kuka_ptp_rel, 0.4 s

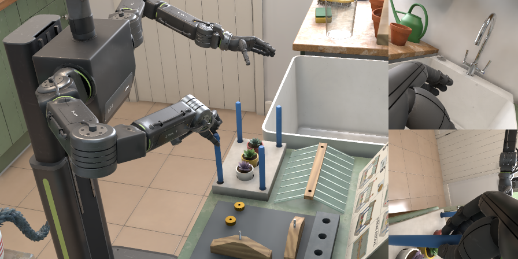R joints 100 53 -107 123 113 -36 -71, 417 -53 173, 40 25 -88, -48 88 4, 10, tips 13 27 105, 20 49 106, 5 49 106, -9 35 48, -18 34 44. L joints 94 112 -114 131 -9 -19 158, 447 396 206, 70 -58 -43, -68 -73 -12, 81, tips 13 10 103, 18 -89 104, 3 -90 105, -11 -90 102, -24 -88 86. Torso joints 717. Base. Camera 820 -1308 1043, -29 79 -53, 95 29 -8

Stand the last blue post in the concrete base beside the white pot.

R: PTP_REL {A1 -0.22, A2 -0.03, A3 0.41, A4 -0.18, A5 0.08, A6 -0.31, A7 -0.01}
R: GRIP(0.0)
L: PTP_REL {A1 0.01, A2 -0.19, A3 -0.02, A4 -0.14, A5 0.05, A6 -0.04, A7 0.03}
